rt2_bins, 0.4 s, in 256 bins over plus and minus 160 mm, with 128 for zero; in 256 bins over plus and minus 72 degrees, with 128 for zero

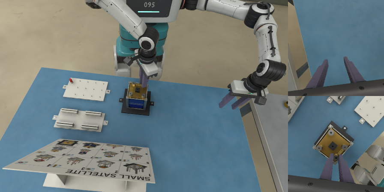R 407 -41 995, 0 0 -100, -95 -32 0, 16. L 558 350 988, 0 0 -100, -20 -98 0, 52. Base. Camera 834 -138 1603, -50 13 -86, 12 99 8

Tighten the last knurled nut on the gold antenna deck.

0 128 128 128 128 128 211 192 128 128 128 128 128 128 152 128 128 128
